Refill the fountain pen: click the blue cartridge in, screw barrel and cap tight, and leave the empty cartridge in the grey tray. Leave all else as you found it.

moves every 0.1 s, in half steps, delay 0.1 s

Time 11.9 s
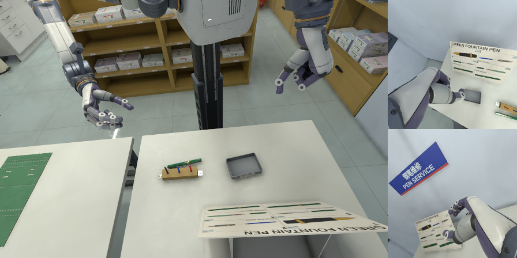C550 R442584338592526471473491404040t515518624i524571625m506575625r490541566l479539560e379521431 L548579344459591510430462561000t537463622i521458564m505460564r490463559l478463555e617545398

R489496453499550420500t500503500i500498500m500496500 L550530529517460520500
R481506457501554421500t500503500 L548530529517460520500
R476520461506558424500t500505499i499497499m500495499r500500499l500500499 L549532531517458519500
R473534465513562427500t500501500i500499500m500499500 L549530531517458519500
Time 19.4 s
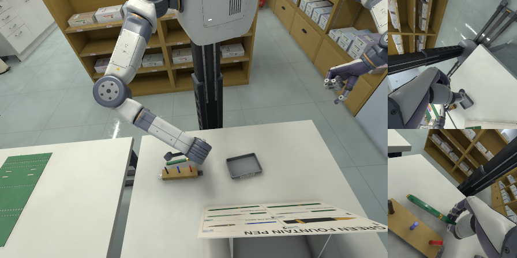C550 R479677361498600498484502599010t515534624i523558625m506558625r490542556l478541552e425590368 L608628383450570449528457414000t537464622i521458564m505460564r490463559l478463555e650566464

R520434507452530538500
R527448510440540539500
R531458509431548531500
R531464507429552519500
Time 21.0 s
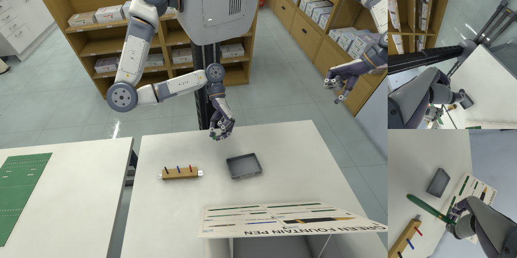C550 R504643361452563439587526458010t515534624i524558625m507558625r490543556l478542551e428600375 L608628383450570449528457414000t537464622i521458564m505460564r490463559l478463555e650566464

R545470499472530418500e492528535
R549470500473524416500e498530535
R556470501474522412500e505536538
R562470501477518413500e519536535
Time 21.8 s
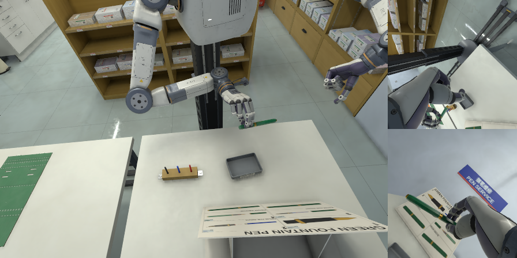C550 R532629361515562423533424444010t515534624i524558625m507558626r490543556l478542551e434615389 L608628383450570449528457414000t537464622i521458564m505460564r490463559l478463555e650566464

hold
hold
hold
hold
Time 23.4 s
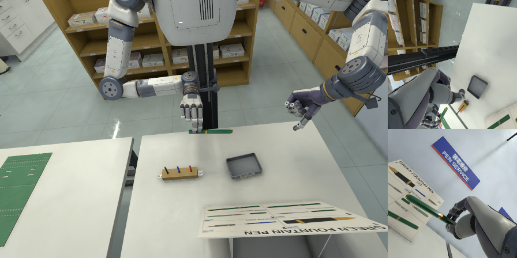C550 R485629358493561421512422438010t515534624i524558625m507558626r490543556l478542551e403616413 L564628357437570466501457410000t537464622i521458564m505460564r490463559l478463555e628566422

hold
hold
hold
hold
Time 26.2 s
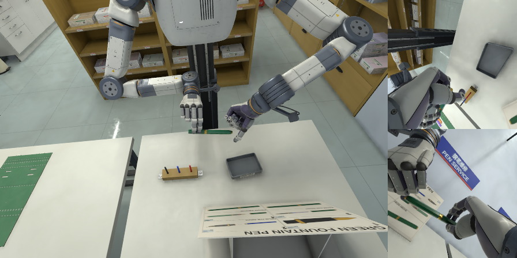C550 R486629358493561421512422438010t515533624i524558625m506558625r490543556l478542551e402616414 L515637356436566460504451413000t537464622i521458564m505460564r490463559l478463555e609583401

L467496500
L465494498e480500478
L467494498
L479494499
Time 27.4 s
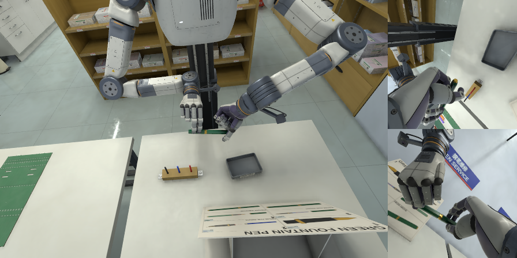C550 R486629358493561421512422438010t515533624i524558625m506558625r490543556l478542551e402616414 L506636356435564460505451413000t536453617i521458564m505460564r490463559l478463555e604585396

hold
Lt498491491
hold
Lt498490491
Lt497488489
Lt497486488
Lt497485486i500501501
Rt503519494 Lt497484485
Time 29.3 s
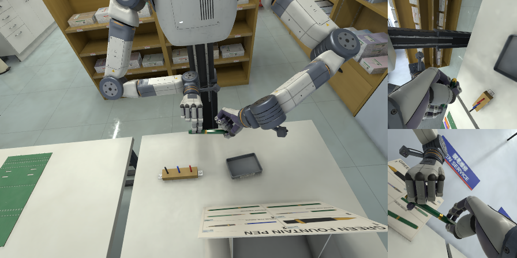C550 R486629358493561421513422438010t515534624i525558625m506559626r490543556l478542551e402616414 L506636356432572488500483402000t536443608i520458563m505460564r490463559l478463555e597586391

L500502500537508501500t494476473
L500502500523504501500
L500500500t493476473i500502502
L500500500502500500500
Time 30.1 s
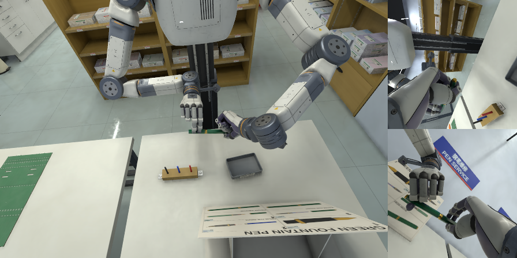C550 R486629358493561421513422438010t515534624i525558625m506558626r490543556l478542551e402616414 L506636357431572506496504400000t536443608i521458563m505460564r490463559l478463555e589588386

Lt495480489
hold
hold
Lt495481487
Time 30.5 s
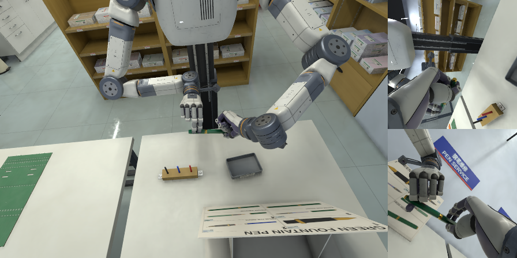C550 R486629358493561421513422438010t515534624i525558625m506558626r490543556l478542551e402616414 L506636357431573506496504400000t536441611i521459565m505460564r490463559l478463555e589588386

Lt495481487
Lt495481488
hold
hold
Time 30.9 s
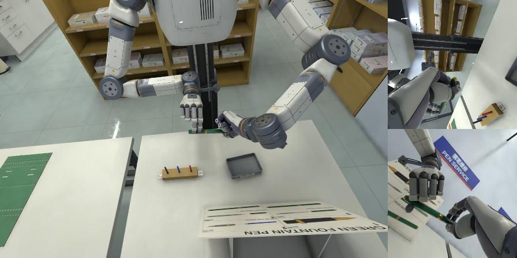C550 R486629358493561421513422438010t515534624i524558625m506559626r490543556l478542551e402616414 L506637357431573506496504400000t537441613i521458565m505460564r490463559l478463555e589588386

hold
Rt502511497i499495499m500494498
Rt500501500i500499500m500499500
Rt500498500i500502500m500502500
R501498504t500496500i500504500m500504500
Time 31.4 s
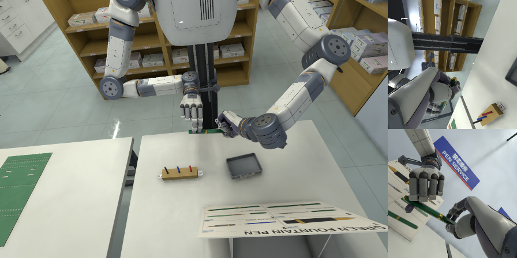C550 R486629358493561421513422438011t515533625i525558626m507559626r490543556l478542551e402616414 L506637357431573506496504400000t537441613i521458566m505460564r490463559l478463555e589588386

R501484520t500492499i500510499m500510499r500499502l500499501
R496470536504494501500t500492500i500509500r500498504l500499502
R470466528523474501500t500496500i499506500r500497505l501498505
R443472510545452497500m500501500r500499506l501499503e359394489
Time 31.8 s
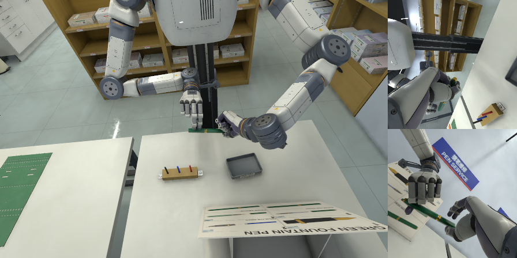C550 R486626361494562422514423438027t515525624i525566625m507568625r490542557l478541552e401616415 L506637357431572506496504400000t536441613i521458566m505460564r490463559l478463555e589588386

R437482493556442484500l501498505e339352490
R445492487559446471500r500501503l500499504e357340506
R455498482558454459500r500500502l500499504
R464500480556462449500r500500502
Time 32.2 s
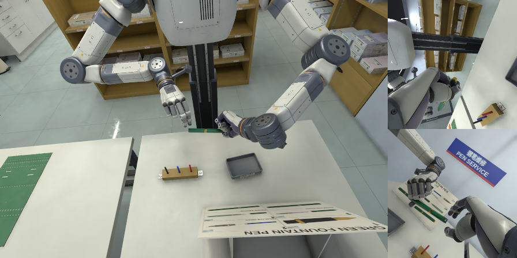C550 R476623363525584452534446423029t515524624i524568625m507569625r490541563l479539558e373590414 L506637357431573506496504400000t536441613i521458566m505460564r490463559l478463555e589588386

R468504477549470439500
R469508475543478430500r500499501
R475514481532484439500
R483518488521490450500
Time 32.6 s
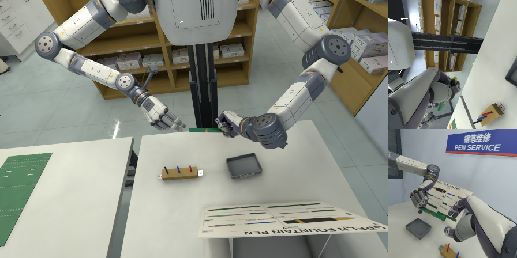C550 R471623360566575490533460415029t515524624i524568625m507569625r490541565l478539560e361576423 L506636357431572506496504400000t536441613i521458566m505460564r490463559l478463555e589588386

R491514490512494456500
R496514491510496454500e532574540
R507518488505496443500
R518522488501498436500
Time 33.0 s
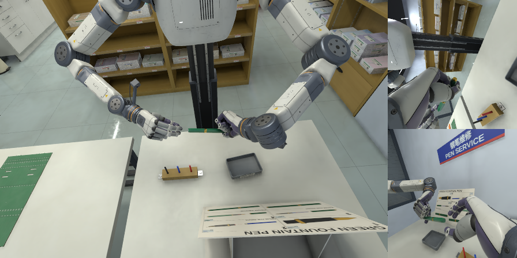C550 R469625358588548503524460412029t515524624i524568625m507569625r490540566l478539560e366590432 L506636357431573506496504400000t536441613i521458566m505460564r490463559l478463555e589588386

R515518492499500455500
R505508497499502480500
hold
R500500502500500500500
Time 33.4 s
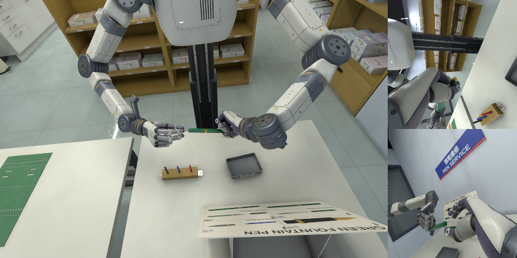C550 R472627356598518503511454412029t515524624i524568625m507569625r490540566l478539560e377605437 L506637357431573506496504400000t536441613i521458566m505460564r490463559l478463555e589588386

hold
hold
hold
R517502502500500502500
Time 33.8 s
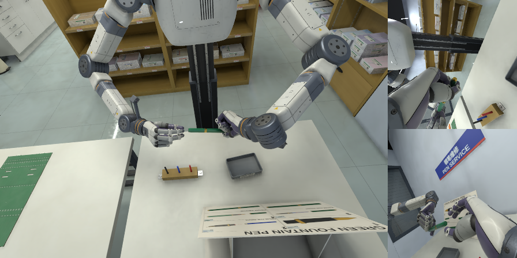C550 R472627356598518503511454412029t515524624i524568625m507569625r490540566l478539560e377605437 L506637357431573506496504400000t536441613i521458566m505460564r490463559l478463555e589588386

R532504505
R541506507499500502500
R538506505
R536506504500500502500
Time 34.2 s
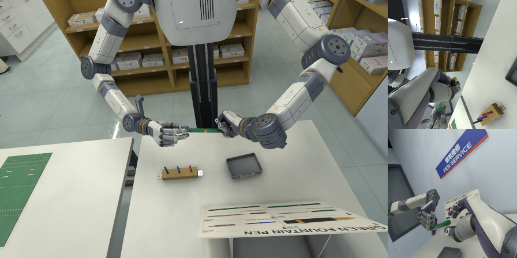C550 R478628357598519503512454412029t515524624i524568625m507569625r490540566l478539560e379607436 L506637357431573506496504400000t536441613i521458566m505460564r490463559l478463555e589588386

R533506500
R521504501
hold
hold
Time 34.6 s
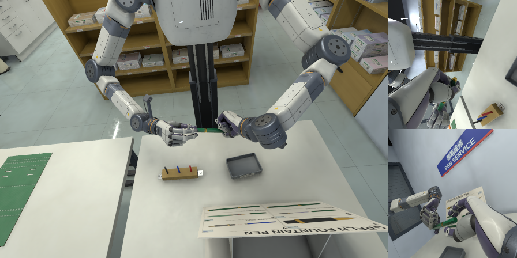C550 R484629357598520503512455412029t515524624i524568625m507569625r490540566l478539560e383610435 L506637357431573506496504400000t536441613i521458566m505460564r490463559l478463555e589588386

hold
Rt500506500i500496500m500495500
R500498498
Ri500495500m500495500
Rt500505500i500495500m500495500
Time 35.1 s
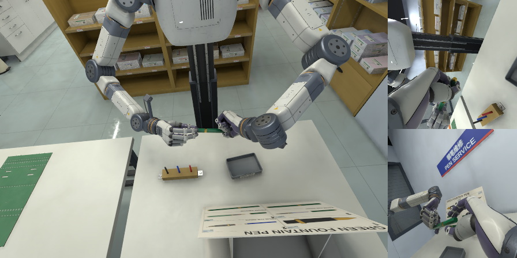C550 R484629357598520503512455412022t515529625i524565625m507565625r490540566l478539560e383610435 L506637357431573506496504400000t536441613i521458566m505460564r490463559l478463555e589588386

Rt500504500i500495500m500495500
Rt500505500i500495500m500495500
Rt500505500i500495500m500495500
Rt500500499i500495500m500499500
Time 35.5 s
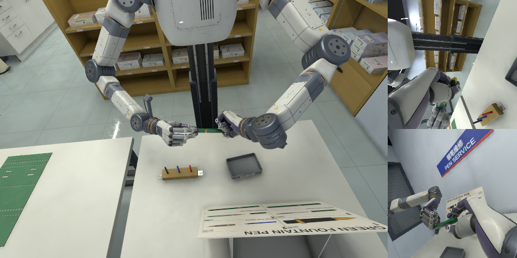C550 R484629357598520503512455412012t515533625i524560625m507560626r490540566l478539560e382610435 L506637357431573506496504400000t536441613i521458566m505460564r490463559l478463555e589588386

Rt500502499i500498500m500498499
R500500500492498500500t501509497i499498499m499496498l501500499
R500500500454490499500t501516496i499496498m499493497r500500497l501500497
R500500500415482496500i499495498
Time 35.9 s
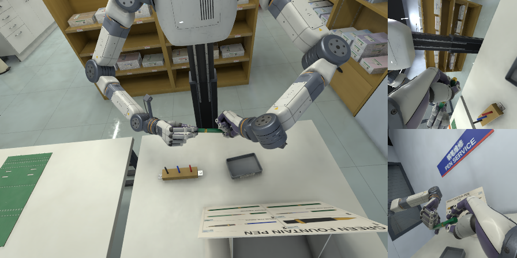C550 R484629357598520503513453413010t515533624i524557626m506558626r490540566l479539559e383610435 L506637357431572506496504400000t536441613i521458566m505460564r490463559l478463555e589588386

R500502500396478496500i499494498m500493497r500500497l501500497
R500502498390478496500t500514495i498493497m500492496r500500497l501501497
R500500498390478496500t500515494i498492496
R500500500388476496500t500516494m500491496r500500497l500500498
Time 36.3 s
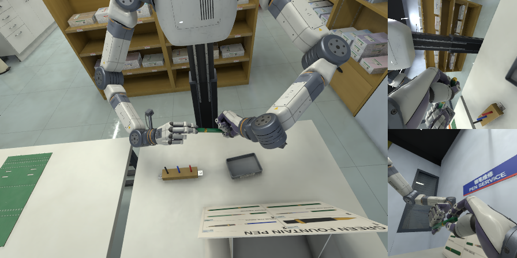C550 R484629357598520503520408465006t516536624i524557625m506558625r490540562l479539556e394616426 L506637357431573506496504400000t536441613i521458566m505460564r490463559l478463555e589588386

R500500500388476496500t499516494r500500497l500500498
R500500500390476496500i498492497l500500498
R500498500390476498500
R498498500388476498500m499492496r500501498l500501499
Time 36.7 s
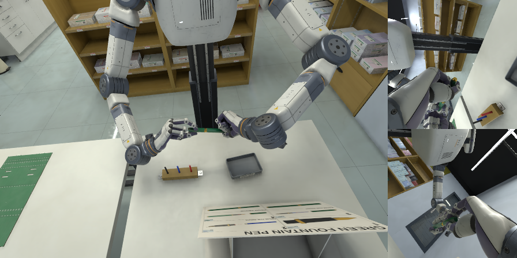C550 R484629357598519502516412545006t516536624i524557625m507558625r491540558l479540553e403615411 L506637357431573506496504400000t536441613i521458566m505460564r490463559l478463555e589588386

R498500500388476498500
R498500499390476498500
R498500499390476498500t498515494r499502499l500501499
R500498500390476498500
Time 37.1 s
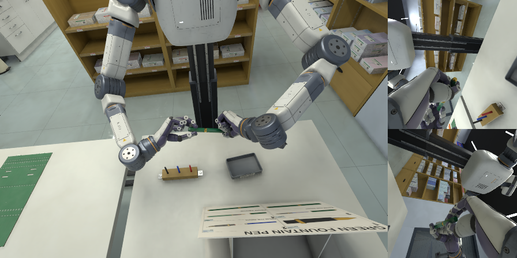C550 R484629357598520502503473596006t516536624i523558625m506557625r491541557l479541552e403609402 L506637357431572506496504400000t536441613i521458566m505460564r490463559l478463555e589588386

R498498500388476496500e467486508
R498500500390478496500
R498500500388478496500
R498500500388478498500
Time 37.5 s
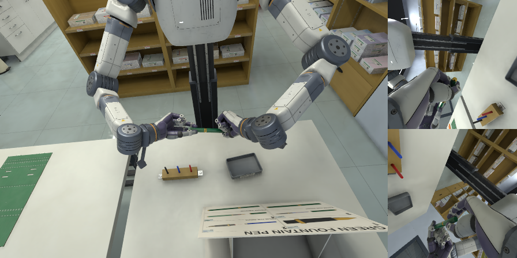C550 R484629357598519503487551585006t516536624i523558625m506557625r490542556l478542551e396606403 L506637357431573506496504400000t536441613i521458566m505460564r490463559l478463555e589588386

R498500500390478498500
R498500500390478496500
R500500500390478496500t497515495m500492497r500501500
R500500500390478496500
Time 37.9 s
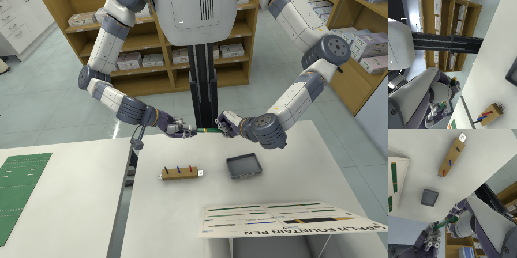C550 R484629357598520503480596519006t516536624i523557625m506557625r490542556l478542551e386604412 L506637357431573506496504400000t536441613i521458566m505460564r490463559l478463555e589588386

R500500500390478496500
R498500500398480496500
R499500502433488496500
R498502500475496498500
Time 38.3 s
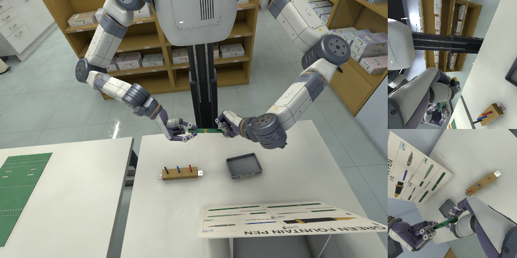C550 R484629357598520504486581443006t514536624i523557625m506558625r490543556l478541551e379604425 L506637357431573506496504400000t536441613i521458566m505460564r490463559l478463555e589588386

Rt498513495i500494498m500493496
Rt498511496i500495499m500494497
hold
Ri499496499
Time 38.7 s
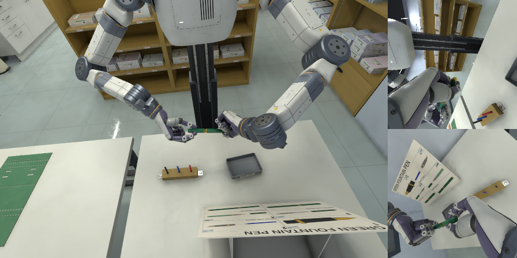C550 R484629357598520504488574434007t514536624i524557625m506558625r490543556l478541551e378604428 L506637357431573506496504400000t536441613i521458566m505460564r490463559l478463555e589588386

hold
R500500500t499506498i499498499m500497498
Rt501500500i501500500m500499500
Rt500498500i500502500m500502500
Rt500496500i500504500m500504500
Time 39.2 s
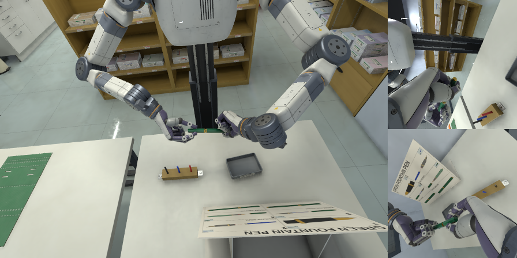C550 R484629357598520504487574434008t514535624i524557625m506558625r490543556l478541551e378604428 L506637357431573506496504400000t536441613i521458566m505460564r490463559l478463555e589588386

R500500500525506500500t499491500i501511500m500510500r500499502l500499501
R500502498570514501500t500490500i500510500m500510500r500498504l501497503
R499502496606520503500t501494500m500506500r500499503l500498505
R501502496616520505500t501498500r500499506l500499503
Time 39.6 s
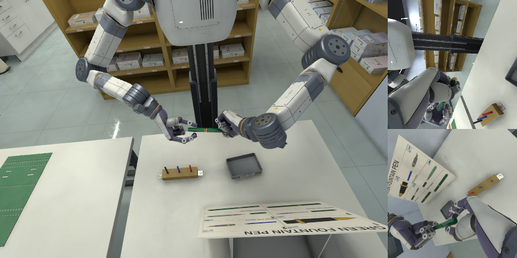C550 R484629357598519503485587453025t514527624i525566625m506567625r490542558l478540552e379604424 L506636357431573506496504400000t536440613i521458566m505460564r490463559l478463555e589588386

R501502498620520504500l500500502e550506426
R500502500618520504500r500499505l501500502
R500500500618520504500r500500502
R500500500620520504500r500500502l501500502
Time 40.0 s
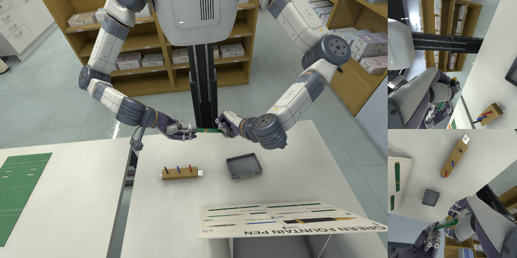C550 R484630357598518504482591536030t515524624i524569625m506569625r490540564l478539556e388604409 L506637357431573506496504400000t536440613i521458566m505460564r490463559l478463555e589588386

R500502500618520504500l500500502
R500502500616520505500
R500502500616520503500l500500502
R500502502616522503500
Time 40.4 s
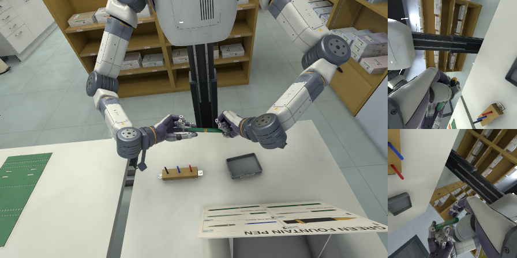C550 R483630357598518505490530595030t515524624i524569625m506569625r490540566l479539559e399606400 L506637357431573506496504400000t536440613i521458566m505460564r490463559l478463555e589588386

R501502504616522505500
R499502504616520505500
R501502504616522503500
R501502504618522504500
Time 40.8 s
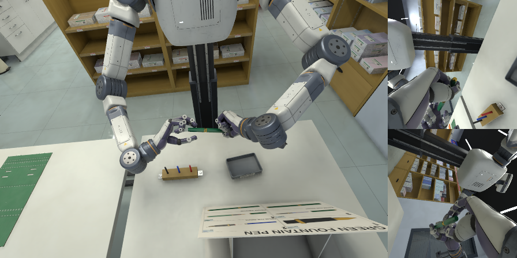C550 R483630357598517504505448585030t515524624i524569625m506569625r490540566l479539560e405611402 L506637357431573506496504400000t536440613i521458566m505460564r490463559l478463555e589588386

R499500504618522504500e483532574
R499498502616522505500
R500500502616522505500
R500498502618522504500
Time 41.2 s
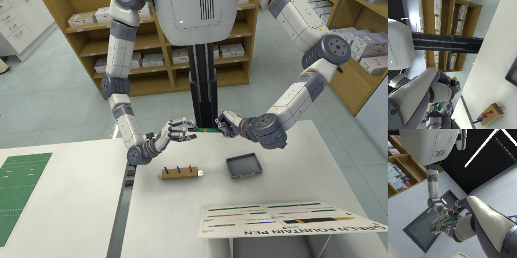C550 R484630357599517504516402514030t515524624i524569625m506569625r490540566l479539560e402617416 L506636357431572506496504400000t536440613i521458566m505460564r490463559l478463555e589588386

R500498502616522505500
R500498502619522506500
R500498500619522506500
R500496502619522506500
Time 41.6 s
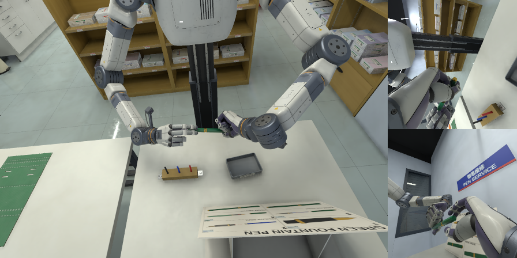C550 R484630357599517504515427434030t515524624i524569625m506569625r490540566l479539560e389614432 L506637357431572506496504400000t536440613i521458566m505460564r490463559l478463555e589588386

R500498502594518506500
R500500502545508506500
hold
R500500500500500500500
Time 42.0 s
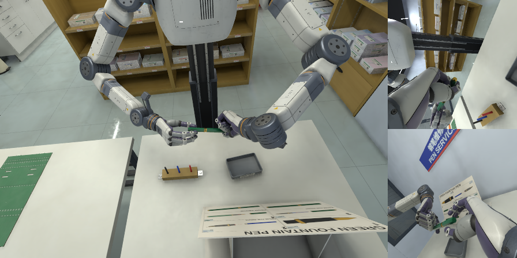C550 R483630357598518503507482402030t515524624i524569625m506569625r490540566l479539560e378606434 L506636357431572506496504400000t536440613i521458566m505460564r490463559l478463555e589588386

hold
R500498502
R501496504t500505500i500496500m500495500
R501494506
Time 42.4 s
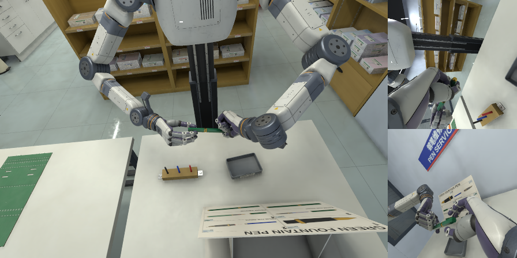C550 R483630357598517503507482402030t515524624i524569625m506569625r490540566l479539560e378606434 L506637357431573506496504400000t536440613i521458566m505460564r490463559l478463555e589588386

R501494504t500505500i500496500m500495500
Rt500504500i500496500m500495500
Rt500504500i500496500m500495500
Rt500504500i500496500m500495500
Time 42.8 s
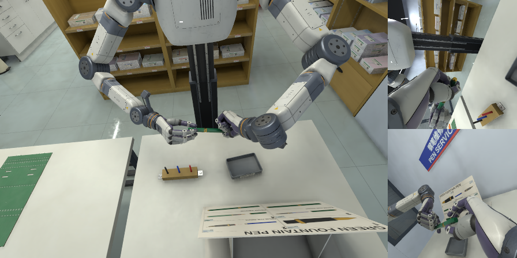C550 R484629358598518503507482402018t515530624i524564625m506563625r490540566l479539560e378606435 L506637357431572506496504400000t536440613i521458566m505460564r490463559l478463555e589588386

Rt500504500i500496500m500495500
Rt500502500i500496500m500499500
Rt500500499i500495500
Ri500495500
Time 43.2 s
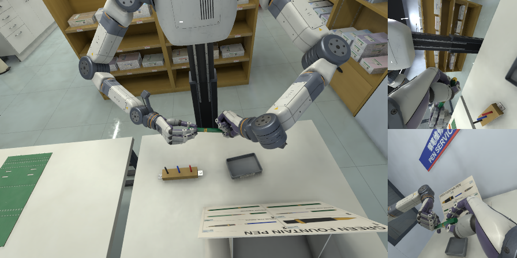C550 R484629358598518503507482402011t515533625i524559625m506559626r490540566l479539560e378606435 L506637357431573506496504400000t536440613i521458566m505460564r490463559l478463555e589588386

Ri499495500
Ri499495500
Rt500504499i499499499m500497499l500500499
Rt501510498i499498498m500495498r500500497l500500498
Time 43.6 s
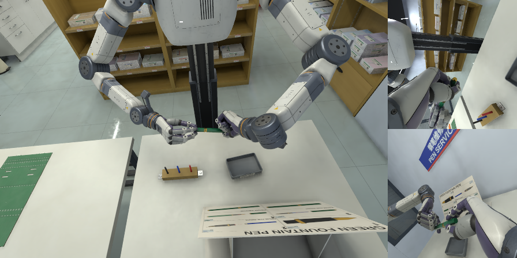C550 R484629358598518503507482402010t515532624i524554626m506559626r490540566l479539560e378606435 L506637357431573506496504400000t536440613i521458566m505460564r490463559l478463555e589588386

Rt501509498m500496498l501500497
Rt500503499i500499500m500498499r500500499l501500499
Rt500498500i500499501m499500500r500500502l500500502
Rt500496500i500501501m500502500l500500502
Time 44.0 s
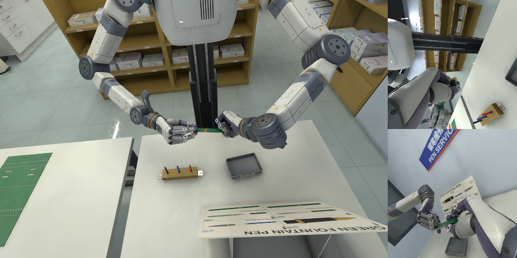C550 R484629358598518503507482402008t515534624i524554625m506559625r490540564l479539557e378606435 L506637357431573506496504400000t536440613i521458566m505460564r490463559l478463555e589588386

Rt500495500i500504500m500505500
Rt500489500i500518500m500511500
Rt500492500i500516500m500510500
Rt500496501
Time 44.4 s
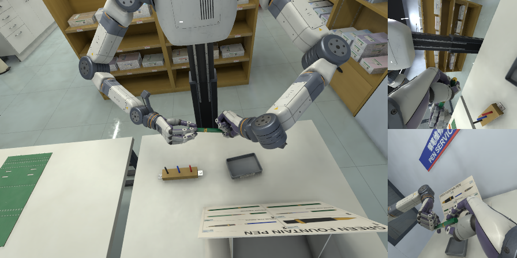C550 R484629358598518503507482402020t515527624i524560626m506564625r490540566l479539559e378606435 L506637357431573506496504400000t536440613i521458566m505460564r490463559l478463555e589588386

hold
hold
hold
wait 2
R490498500
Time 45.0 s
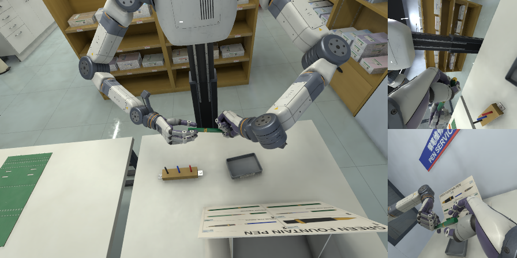C550 R484629358598518503507482402033t515523625i524571626m506571625r490540566l479539559e378606435 L506637357431573506496504400000t536440613i521458566m505460564r490463559l478463555e589588386

R469494499
R452490499
R446490499
R458492498
